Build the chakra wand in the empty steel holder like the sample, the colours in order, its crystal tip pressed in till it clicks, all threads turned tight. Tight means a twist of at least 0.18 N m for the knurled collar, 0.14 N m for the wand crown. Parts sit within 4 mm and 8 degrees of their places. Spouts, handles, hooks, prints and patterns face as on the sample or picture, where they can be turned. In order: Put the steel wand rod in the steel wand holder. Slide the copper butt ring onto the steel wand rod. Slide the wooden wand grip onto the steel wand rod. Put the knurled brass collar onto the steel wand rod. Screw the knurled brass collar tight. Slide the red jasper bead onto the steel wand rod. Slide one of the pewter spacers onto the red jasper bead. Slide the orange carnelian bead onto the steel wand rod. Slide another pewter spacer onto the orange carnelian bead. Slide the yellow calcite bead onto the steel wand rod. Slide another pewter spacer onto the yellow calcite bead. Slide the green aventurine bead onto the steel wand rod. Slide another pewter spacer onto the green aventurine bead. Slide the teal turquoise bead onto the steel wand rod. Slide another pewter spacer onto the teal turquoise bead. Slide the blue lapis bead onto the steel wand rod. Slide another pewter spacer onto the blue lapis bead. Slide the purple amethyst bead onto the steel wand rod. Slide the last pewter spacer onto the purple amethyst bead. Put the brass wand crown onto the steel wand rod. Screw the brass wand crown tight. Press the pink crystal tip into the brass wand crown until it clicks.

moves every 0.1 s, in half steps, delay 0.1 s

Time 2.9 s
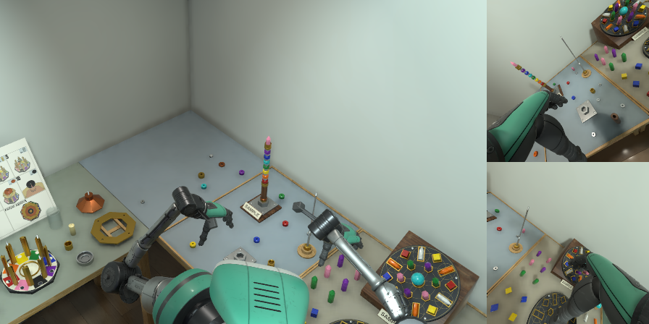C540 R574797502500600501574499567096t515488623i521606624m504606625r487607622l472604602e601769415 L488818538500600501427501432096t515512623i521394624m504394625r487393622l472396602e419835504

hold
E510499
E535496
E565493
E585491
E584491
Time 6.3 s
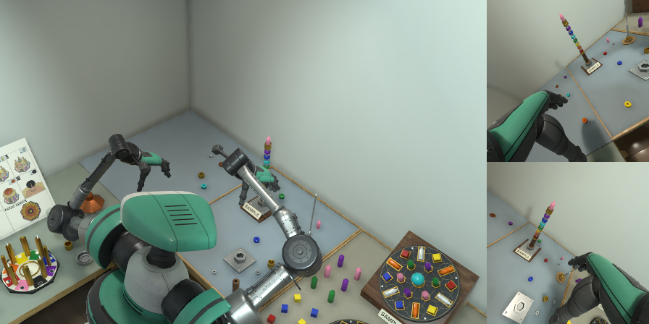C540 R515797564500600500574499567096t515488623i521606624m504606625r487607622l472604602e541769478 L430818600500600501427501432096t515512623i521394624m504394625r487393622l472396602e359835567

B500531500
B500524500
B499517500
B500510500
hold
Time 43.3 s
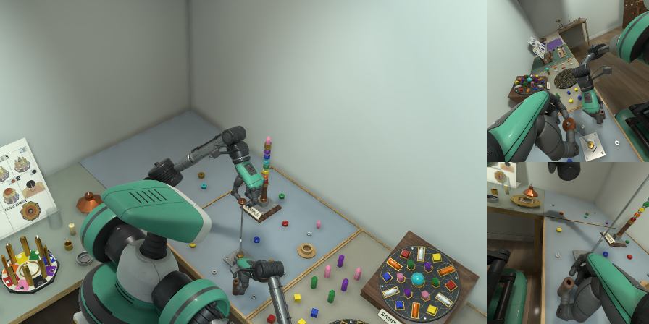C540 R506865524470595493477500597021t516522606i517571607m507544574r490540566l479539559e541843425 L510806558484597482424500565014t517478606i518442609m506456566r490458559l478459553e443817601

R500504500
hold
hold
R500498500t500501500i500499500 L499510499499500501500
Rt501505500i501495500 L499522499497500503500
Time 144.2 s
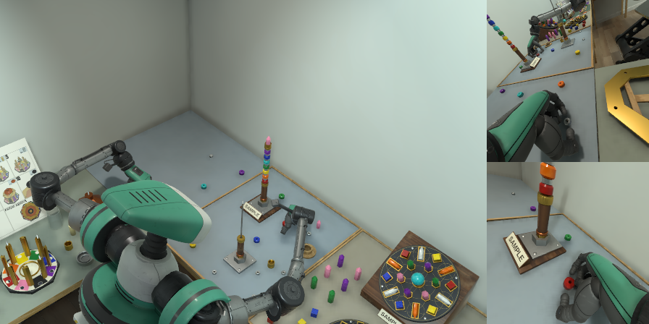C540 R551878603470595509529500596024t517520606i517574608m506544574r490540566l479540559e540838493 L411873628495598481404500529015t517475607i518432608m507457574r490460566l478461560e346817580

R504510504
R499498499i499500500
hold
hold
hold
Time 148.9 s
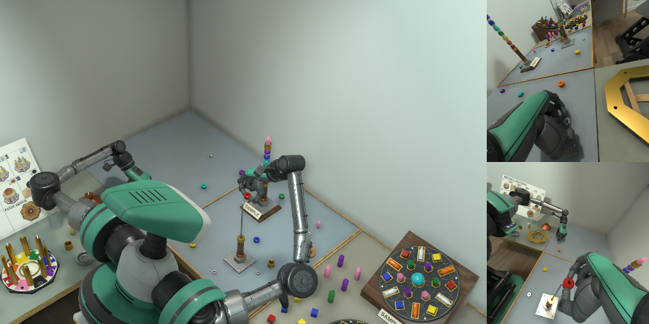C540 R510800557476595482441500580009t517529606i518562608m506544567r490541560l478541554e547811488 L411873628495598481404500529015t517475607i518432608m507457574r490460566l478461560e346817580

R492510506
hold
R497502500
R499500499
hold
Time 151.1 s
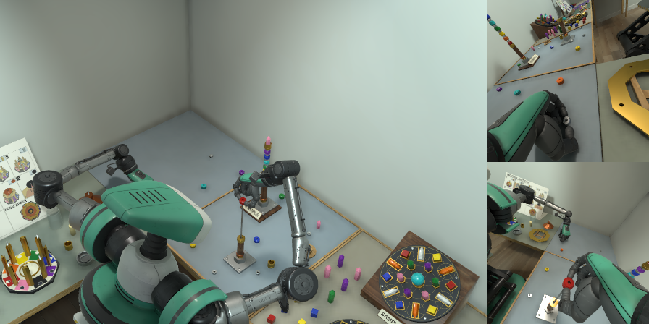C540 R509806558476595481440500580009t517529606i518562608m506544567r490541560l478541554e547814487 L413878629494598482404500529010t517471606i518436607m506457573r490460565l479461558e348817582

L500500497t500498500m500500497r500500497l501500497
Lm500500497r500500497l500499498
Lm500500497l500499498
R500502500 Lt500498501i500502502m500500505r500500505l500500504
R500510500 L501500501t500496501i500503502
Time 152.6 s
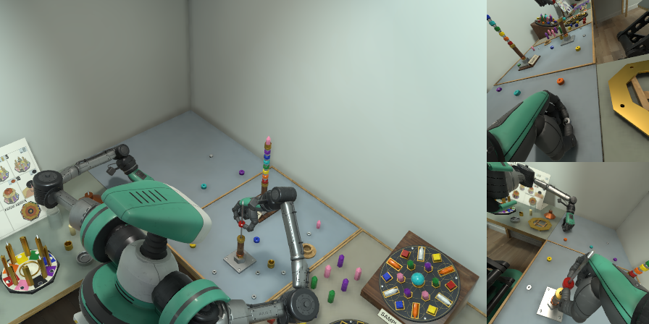C540 R509834558476595481440500580009t517529606i518562608m506544567r490541560l478541554e549830479 L414878629495598481404500529003t517467606i518440608m506457569r490460561l479460555e348817582

R500554500 L501492499
R500542500 L506480497500502500500
R500532500 L514466491i500502499
R499518499 L531448479500504500500
R499508499t501500500i500497498r500501499 L549436469500506500500l500500501
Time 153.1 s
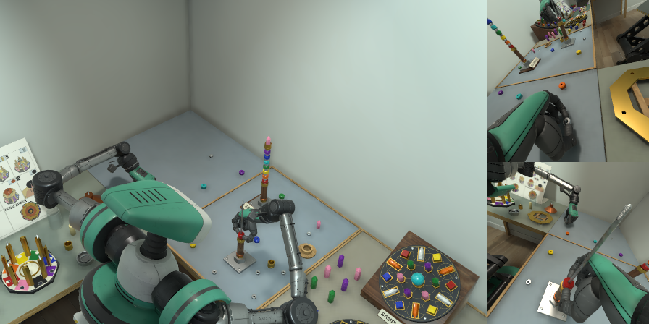C540 R509846558476595481440501580009t517529606i518562608m506544567r490541560l478541554e548837475 L417871627494598482405500531003t517467606i518440608m506456567r490459560l479459554e348817582

R501502499t501500500i500499500r500500499 L561432461499508501500t501498499m500500501
Rt500499500i500501500r500499500 L567434456499508501500
Rt499499500i500502500r500500501 L568436454499510501500
R500498500t499498500i500502500 L569438453497510500500
R506498505500502500500t499497501i500502500 L572438453497510500500
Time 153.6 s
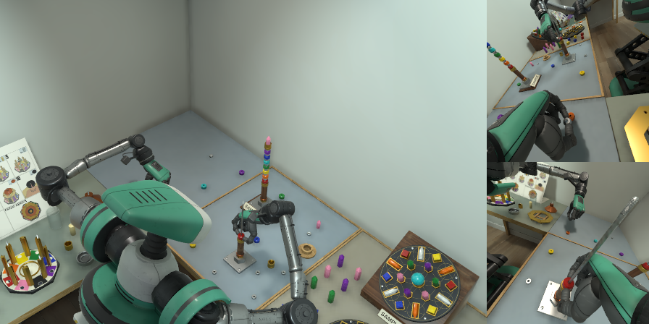C540 R509847558476595481440501580012t517528607i518565608m506544567r490541560l478541554e548837475 L434854616492598482408499538003t518467606i518440608m506456568r490459560l478459555e352816587

R516500509500506500500t499494500i499507500m500500502r500500501l500500501 L572438453497510500500
R527502512501514499500t500496499i499506499m500500504r500500502l500500502 L571438451499512499500
R537506507501520499500t500498499i499504499m500500506r500500503 L568440451499512499500
R541514495503528497500m500500505r500500503l500500502 L568438451499512501500
R543522480501534496500t500503500i500498500m500500504r500499504l501498504 L571438451499512501500
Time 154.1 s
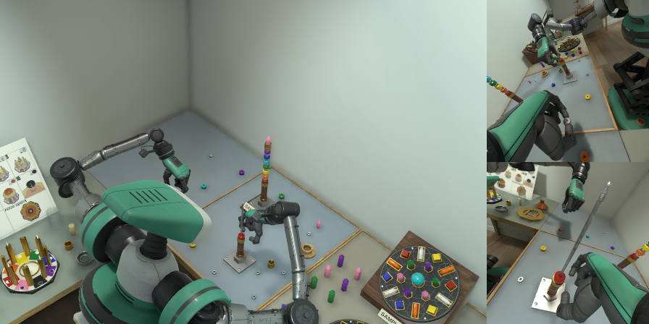C540 R516848560475596485452500588019t517523606i517571608m506544572r490541563l478541556e549837471 L453838604489598481412499548003t518467606i518440608m506456568r490459560l478459555e364814598

R536524468501536496500t500502500i500497499m500500501r500499502l501499503 L569438450497512500500
R526524461503536494500t500502500i500498500m500500501r500499502l501499502 L568438449497510500500e568474536
R517524458503538494500t500501500i500498500e505498416 L568440449499510499500e572468529
R513524457501538496500t500502499i500498499m500500497r500501498l500500498 L568440449500510500500e577466526
R510526457501538496500t500499500i500499500m499500500r500501500l500500501 L569442447499512501500e583470523
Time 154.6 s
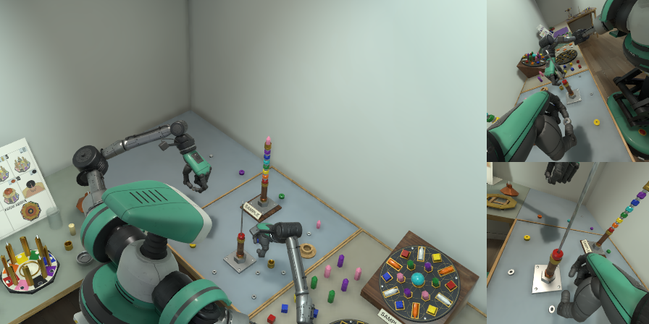C540 R523855551476597496484500599015t517526606i517568607m506544574r490540565l479539559e551838451 L471822590487597482417499556003t518467606i518440608m506456568r490459560l478459555e383807607

R507530460500536494500t500500501i500501500m500500501r500500501l500500501 L568442446497510500500e581466516
R499538469498536496500t500499501 L569446444499510499500
R492542479498536496500 L571446443500508500500
R491548489498532496500 L570452440500508500500
R494548495500528497500 L569454439499506499500e582464489
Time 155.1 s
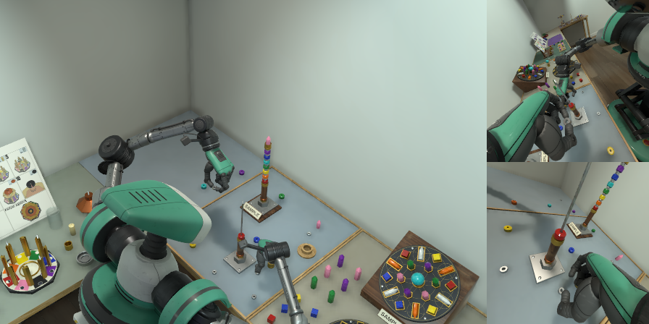C540 R523865544479598503516501599016t517525607i517568607m506543574r490540566l479539560e548838438 L489808576484597482423499564003t518467606i518440608m506456568r490459560l478459555e406798609

R496544499500524497500 L570460437499504499500e579462484
R497536497500518497500 L569466436500502500500i501503499e577466479
R499524499500510497500 L562480443t500497499m500500499e566476480
R500512500 L548492455l500500499e549484483
R497506500500502500500 L530504471499500499500r499499499e525494491
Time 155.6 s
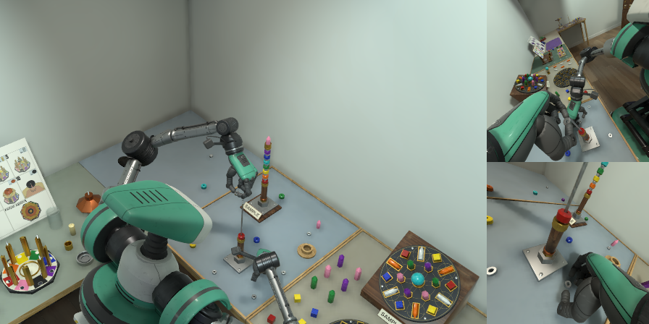C540 R523873544482598506529500596016t517525607i517568607m506544574r490540566l479539560e547841436 L506801561483597482424499565003t518466606i519440608m506456567r490459560l478459555e424790604

L516508483e514502497
L507508493t500498500e503502500
L501506496m500500501r500500501l501500501e500500500
L500502500t500498499e496502502
hold
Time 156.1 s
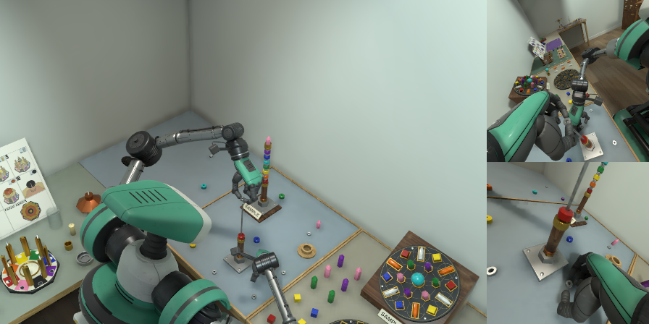C540 R523874544482598506530500595016t517525607i517568607m506544574r490540566l479539560e547841436 L508803558484597482424500565004t518467607i519441608m506456568r490458560l479459554e426791604

hold
hold
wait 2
L500502500
L501504501
L501506501
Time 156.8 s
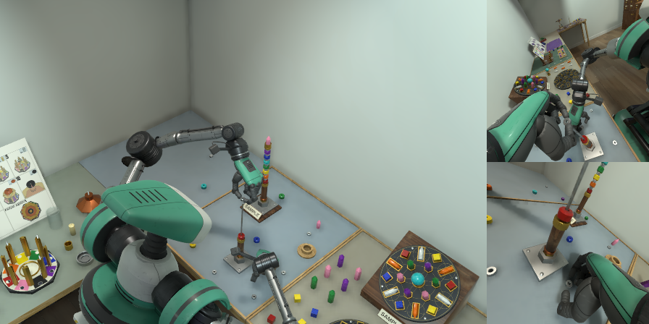C540 R523874544482598506530500595016t517525607i517568607m506544574r490540566l479539560e547841436 L509803558484597482424500565003t518467606i519441608m506456568r490458560l479459555e426791604

L501506501
L500508500
L499508499
L499508499
L499508499
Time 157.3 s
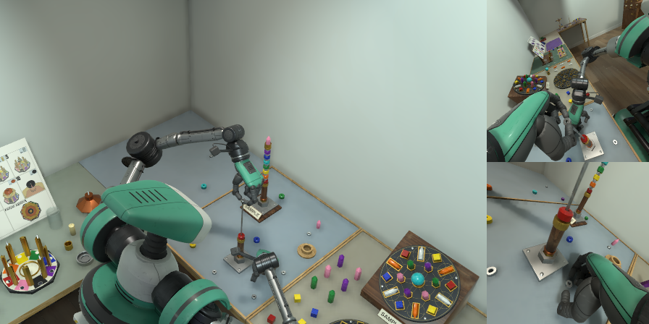C540 R523874544482598506530500595016t517525607i517568607m506544574r490540566l479539560e547841436 L509805559484597482424500565003t518467606i519441608m506456568r490458560l479459555e426792604

hold
L500502500
hold
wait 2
L499510499
L499522499499500501500
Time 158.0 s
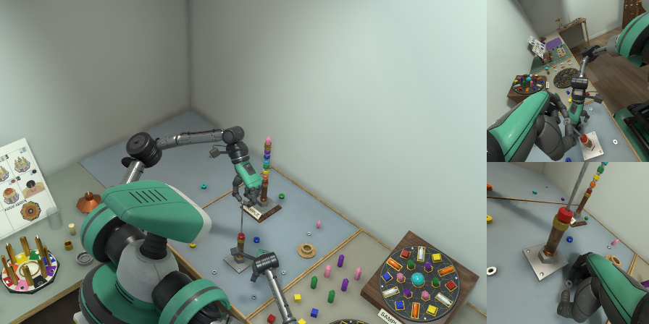C540 R523874544482598506530500595016t517525607i517568607m506544574r490540566l479539560e547841436 L509806559484597482424500565003t518467606i519441608m506456568r490458560l479459555e426793604

L499540501496500504500
L499554501493500504500
L500568500493500504500e493528510
L500576500496500504500
L499580499497500503500
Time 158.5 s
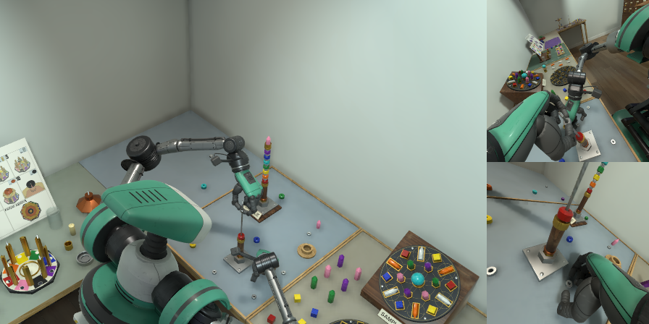C540 R523874544482598506530500595016t517525607i517568607m506544574r490540566l479539560e547841436 L509818559481596478424500565003t518467606i519441608m506456568r490458560l479459555e425798606

L499580499
L499574499
L500562500e489520506
L500548500
L500536500
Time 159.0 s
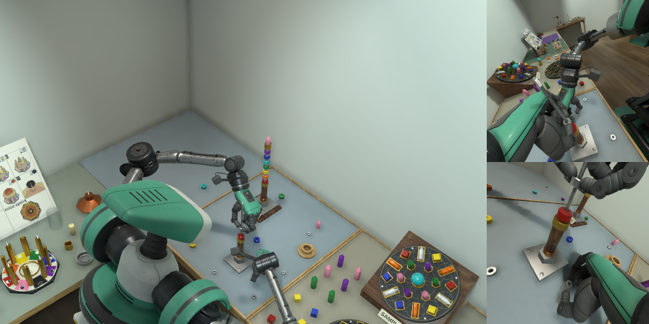C540 R523874544482598506530500595016t517525607i517568607m506544574r490540566l479539560e547841436 L509839559480595477424500565003t518467606i519441608m506456568r490458560l479459555e422807609

L499522499
L499510499i500502499
Lt500499500i500501500
Lt500501500i500499500
Lt500502500
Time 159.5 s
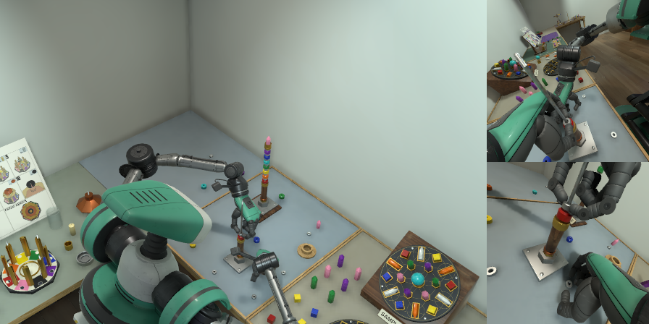C540 R523874544482598506530500595016t517525607i517568607m506544574r490540566l479539560e547841436 L509843559480595477424500566004t518467606i518440608m506456568r490458560l479459555e422808609

Lt500503501i500498500
Lt500503501i500497500
Lt500505500i499493500m500500502r500500501l500500501
Lm500501504r500500502l500501502
L500500500m500501505l500502503
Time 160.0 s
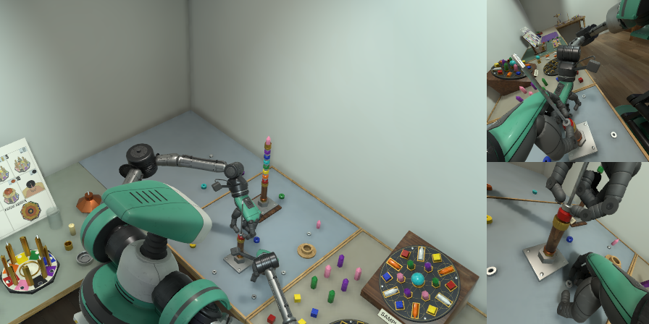C540 R523874544482598506530500595016t517525607i517568607m506544574r490540566l479539560e547841436 L509843559480595477424500566011t518472607i518435608m506456569r490458561l479459555e422808609

Lr500500502
Lm500500502r500500502l501501502
Lr500500502
L500498500t499503500i499498499m500500501r500500502l500500501
L504498507500498500500t499504500i499496499l500499501
L510498515r500501501
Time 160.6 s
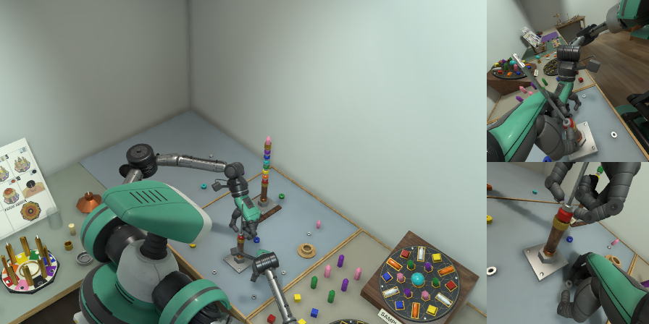C540 R523874544482598506530500595016t517525607i517568607m506544574r490540566l479539560e547841436 L509843559480595477424500565016t517475606i517431608m506457574r490459564l479461559e422808609

L518498531500496500500r500501501
L521496545500496500500
L509492558500494500500
L488490565500490500500e473494505
L458494571501486499500e441494510
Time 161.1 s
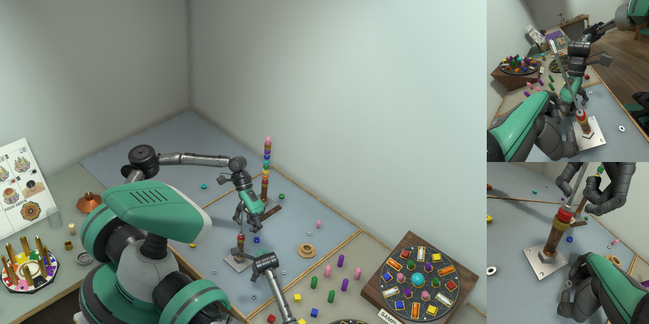C540 R523874544482598506530500595016t517525607i517568607m506544574r490540566l479539560e547841436 L512842570480595476422500562020t517478606i517428607m506457574r490460566l479461559e421809609

L433500571501484499500
L416514569500484500500
L411520565500482500500
L411528559500480500500
L411530556501480501500e399510484
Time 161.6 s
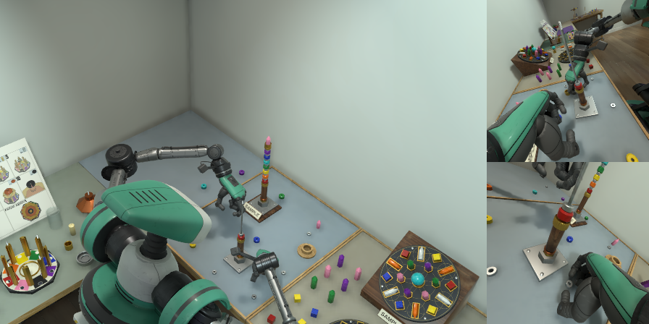C540 R523874544482598506530500595016t517525607i517568607m506544574r490540566l479539560e547841436 L493845587486595473413500549020t517478606i517428607m506457574r490460566l479461559e395812610

L410534555500480503500e403508477
L410534555499480501500
L408536551500480500500
L407534549500480500500
L407532546501480501500
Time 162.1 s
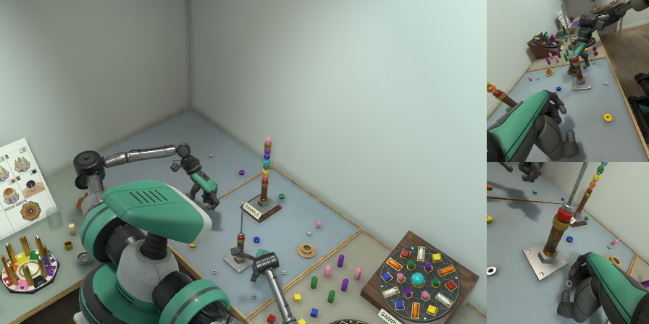C540 R523874544482598506530500595016t517525607i517568607m506544574r490540566l479539560e547841436 L469854601491595471405501532020t517478606i517428607m506457574r490460566l479461559e370815601

L407532546500482503500
L406536544499484501500
L409542541500484500500
L426544532500488500500
L445544523501492501500
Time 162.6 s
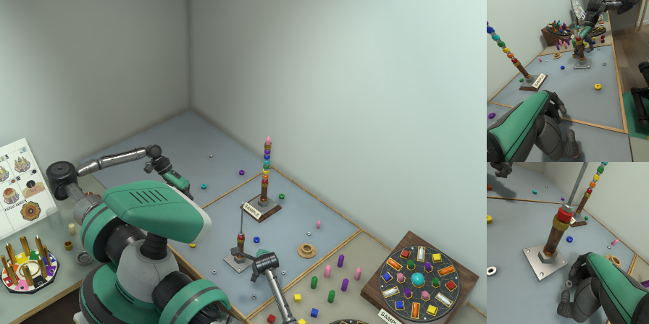C540 R523874544482598506530500595016t517525607i517568607m506544574r490540566l479539560e547841436 L445864612496595470401501516020t517478606i517428607m506457574r490460566l479461559e353816589

L469538512501494501500
L486530506
L496518502
L499510501
hold
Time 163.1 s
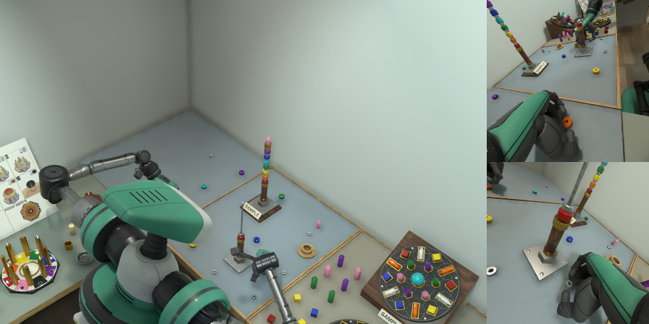C540 R523874544482598506530500595016t517525607i517568607m506544574r490540566l479539560e547841436 L439872615496595470401500513020t517478606i517428607m506457574r490460566l479461559e352816587

hold
hold
L501502499
L503506500
L504508501
L506508503
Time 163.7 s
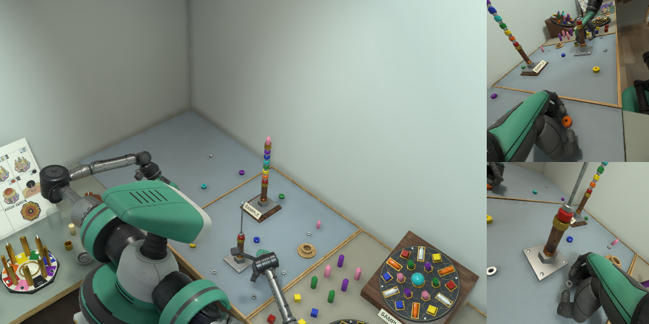C540 R523874544482598506530500595016t517525607i517568607m506544574r490540566l479539560e547841436 L440873615496595470401500513020t517478606i517428607m506457574r490460566l479461559e352816587

L507508501
L506510500499498499500
L504510501t500499500
L501510501t500497499i500503499m500500498r500500499l500500499
L501510499t500498500i500502500m500499500r500500501l500501500
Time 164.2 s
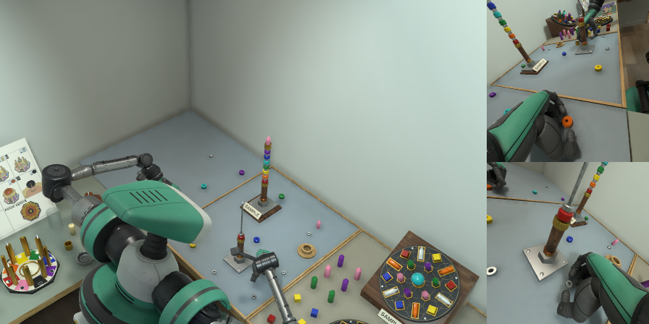C540 R523874544482598506530500595016t517525607i517568607m506544574r490540566l479539560e547841436 L441876616497595469401501512019t517477606i517429607m506457574r490460565l479461559e353816588

L501510499i500501500r500500501
L500508500t500498500i500502500m500500498r500500498l501500498
Lt500501500i500500501m500500501r500501500l501500500
Lt500499499i500503499m500500499r500500499l500499499
Lt501500500i500500501m500500502r500500502l500500502
Lt500498500i500502500m499500500r500499500l500500501
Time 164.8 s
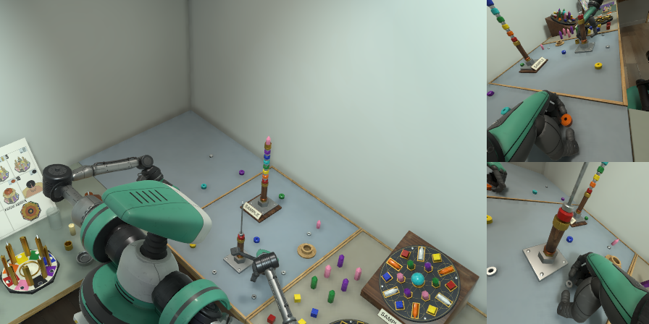C540 R523874544482598506530500595016t517525607i517568607m506544574r490540566l479539560e547841436 L441877616497595469401501512015t517474606i517432607m506456574r490460566l479461559e353816589

Lt501496501i501504501m500500501r500500501
hold
Lt500496500i500505500
Li500505500
Lt500500499i500501500
Li500502499m500500499r500500499l500500499
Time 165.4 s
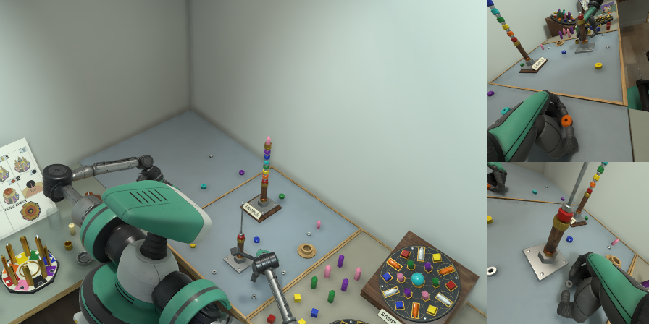C540 R523874544482598506530500595016t517525607i517568607m506544574r490540566l479539560e547841436 L441877616497595469401501512009t517471607i518437608m506456574r490460566l479461560e353816589

Lt500499499i500502498m500500497r500500497l500500497
Lt500497499i500504498l501500497
Lm500500497r500500497
Lm500500497r500500497l501499498
Lm500500497
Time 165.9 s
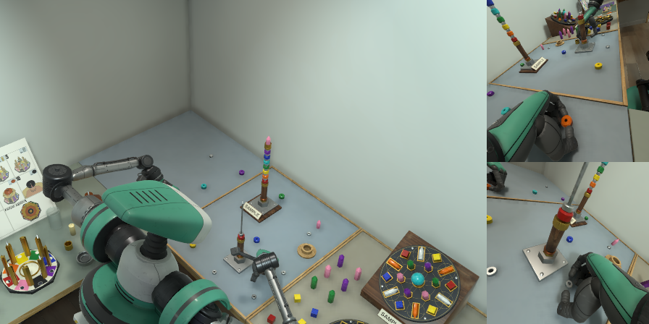C540 R523874544482598506530500595016t517525607i517568607m506544574r490540566l479539560e547841436 L441877616497595469401501512008t517470606i518438608m507456571r490460563l479461557e353816589

Lm500500497r500499498l500499498
Lm500500497r500499498
hold
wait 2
L501498499
L501494499
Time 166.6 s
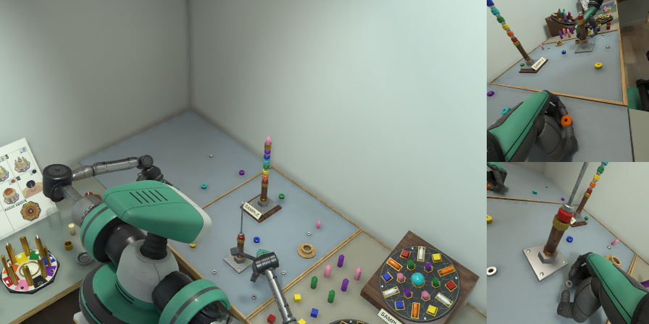C540 R523874544482598506530500595016t517525607i517568607m506544574r490540566l479539560e547841436 L441877615497595469401501512008t517470606i518437608m507456566r490459560l479460554e353816589

L503484497500502500500
L505470494
L517452488500504500500
L531434479499508501500
L543424469499512501500
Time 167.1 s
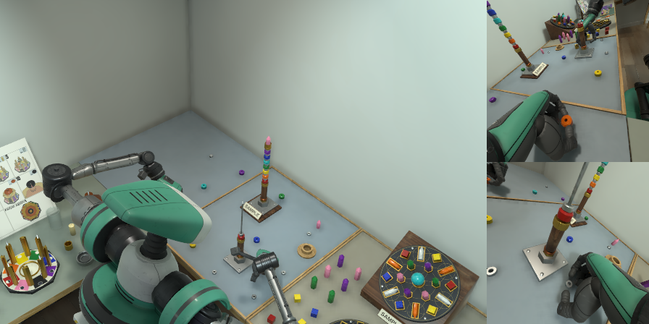C540 R523874544482598506530500595016t517525607i517568607m506544574r490540566l479539560e547841436 L445868613496595469401500515008t517470606i518437608m507456566r490459560l479460554e354816589

L550420465500512500500
L553422462500512500500
L555422459500514500500
L558424459500516500500
L558424459500516500500
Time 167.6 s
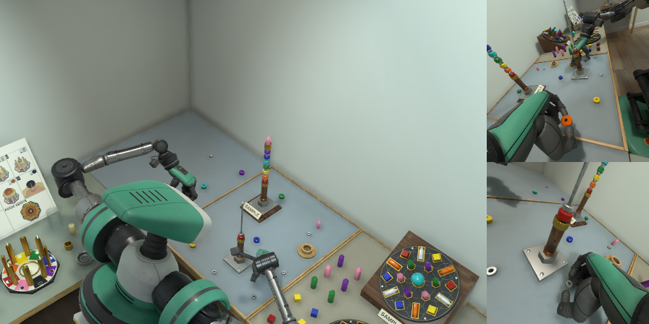C540 R523874544482598506530500595016t517525607i517568607m506544574r490540566l479539560e547841436 L459847603491595470404500528008t517470606i518437608m507456566r490459560l479460554e364815598

L558426459500516500500e559482539
L557424457499518499500e566474535
L557424457499518499500e572472532
L558428456500518500500e574472529
L560428454500518500500
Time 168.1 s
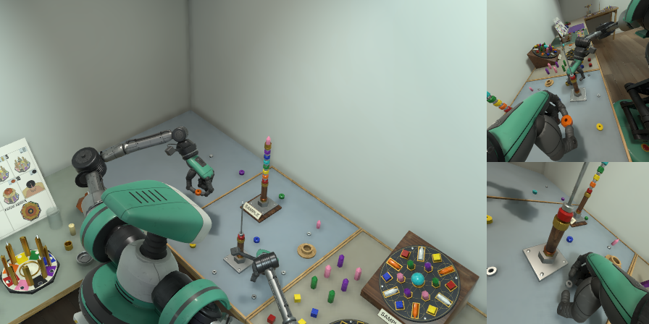C540 R523874544482598506530500595016t517525607i517568607m506544574r490540566l479539560e547841436 L472830593487595472409500541008t517470606i518437608m507456566r490459560l479460554e378811605

L559430452500516500500
L559432449500516500500
L559434446499516499500
L561438442499516499500e585464500
L562442440500514500500e583458493
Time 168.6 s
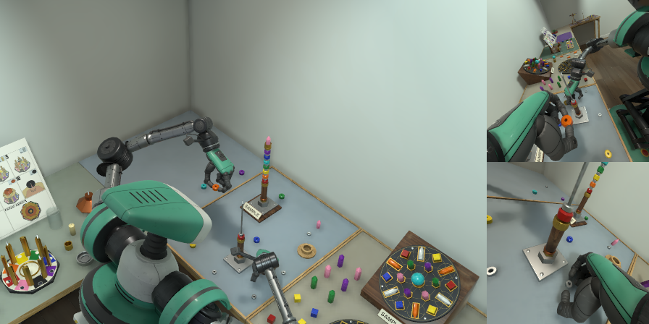C540 R523874544482598506530500595016t517525607i517568607m506544574r490540566l479539560e547841436 L490810579483595474417500556008t517470606i518437608m507456566r490459560l479460554e404800609

L563450436500512500500e585462486
L563456433499512499500e582464481
L558468436499510499500
L549482445500508500500
L536498459
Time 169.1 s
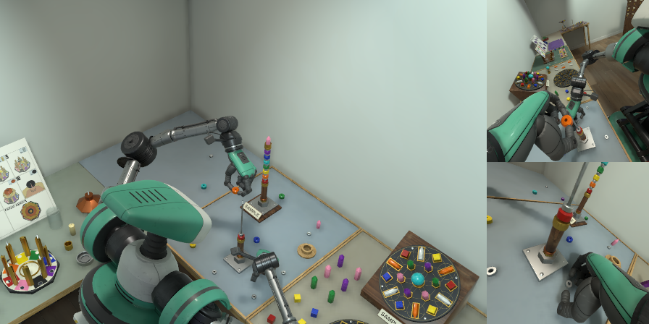C540 R523874544482598506530500595016t517525607i517568607m506544574r490540566l479539560e547841436 L505800562480595476423500564008t517470606i518437608m507456566r490459560l479460554e425792605

L522506477499502499500
L511508488
L504506496
L501504499501500499500
hold
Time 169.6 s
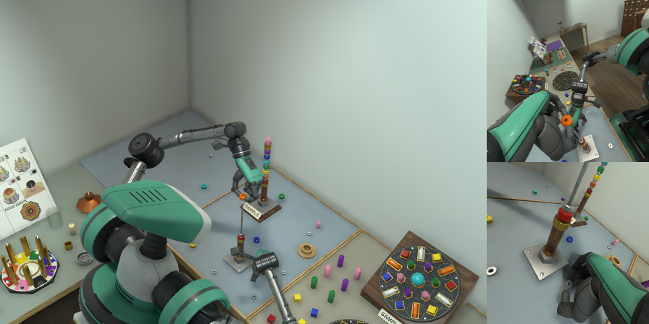C540 R523874544482598506530500595016t517525607i517568607m506544574r490540566l479539560e547841436 L509802559480595476424500565008t517470606i518437608m507456566r490459560l479460554e428792604

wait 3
R500500500
R503504500 L497502497
R504508501 L497504497
R506508503 L497506497
R506508505 L499508499
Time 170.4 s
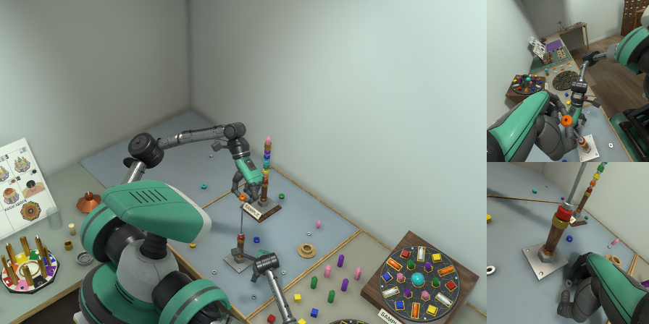C540 R523875544482598506530500595016t517525607i517568607m506544574r490540566l479539560e547841436 L508803559480595476424500565008t517470606i518437608m507456566r490459560l479460554e427793604

R506508505 L500508500
R504508504t500503500i500498500 L500508500
R503508503t500502499m500500499r500500499l500500499 L500508497
R501510501t500503499i500497499m500500497r500500497l500500497 L500508497
R500510500t500499500i500499500m499500500r500501500l501500500
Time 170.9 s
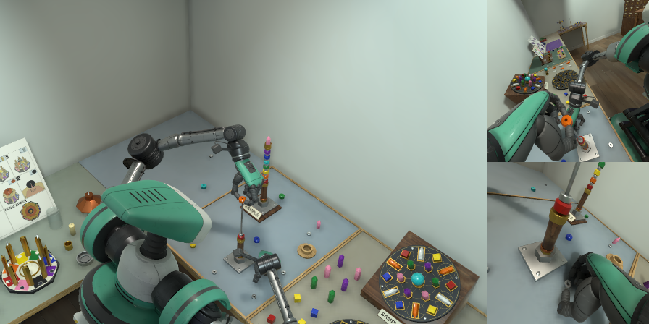C540 R525877545482598506530500595013t517527606i517567607m506544574r490540566l478539559e546842437 L508805558480595476424500565008t517470606i518437608m507456566r490459560l479460554e427794605

R499510499t500502500i500498500m500500499r500500499l501500499
R499510499t501500501i500500501m500500502r500500502l500500502
R500498500t501500500i500499500m500500501
R500498500t501502500i501497499m500500498r500500498l500500498
hold
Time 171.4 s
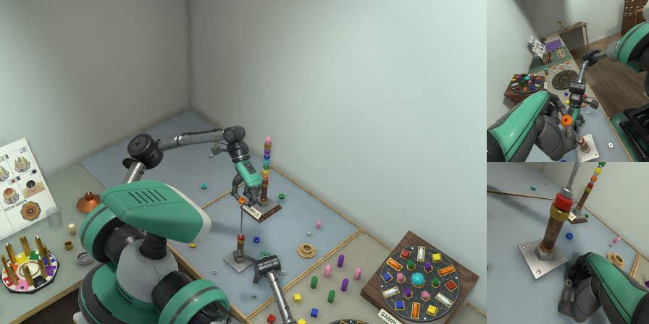C540 R525878545482598506530500595011t517528606i518566607m506543574r490540566l478539560e546842437 L508806558480595476424500565008t517470606i518437608m507456566r490459560l479460554e427794605

Rm500500497
Rt500502500i500499500m500500497r500500497l501501498
Rm500500497r500500497l501501498
R500500500t500504501i500497502m500500504r500500503l500500503 L500506500
L500516500
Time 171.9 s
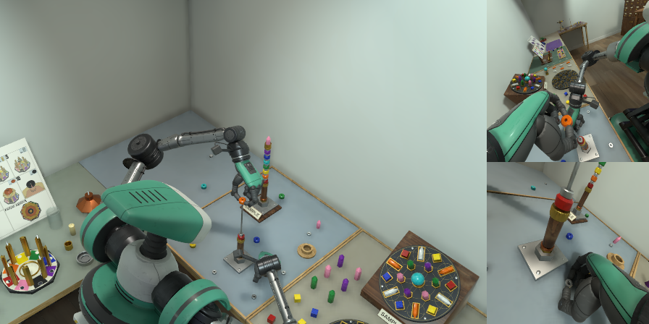C540 R525878545482598506530500595007t518531605i518563607m506543569r490540561l479540555e546842437 L508805558480595476424500565008t517470606i518437608m507456566r490459560l479460554e427794605

Rt500504501i500496501 L499530499
Rt500498500i500499500 L499544499
Rt500500498i500498498m500500499r500500499l500500499 L500556500i501504498r499499499l500499499
Rt500501498i500497498m500500497r500500497l500500497 L500568500e488528510
Rt500503499 L499576499e485528510
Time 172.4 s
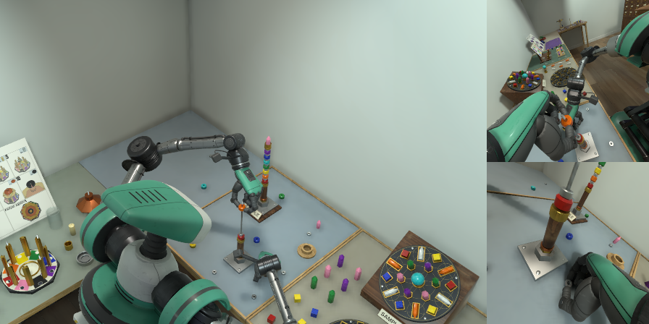C540 R525878545482598506530500595005t518532606i518560607m506543573r490540565l479539559e546842437 L508816559480595476424500565008t517470606i518437608m507456566r490459559l479459554e425800607

Rm500500497r500500497 L499578499e482530510
Rm500500497r500500497l501501498 L499574499e490528507
R500500500m500500497l501501498 L500564500
Rt500503499i500497499m500500497r500501498l501501498 L499552499
Rm500501498l500501498 L499540499
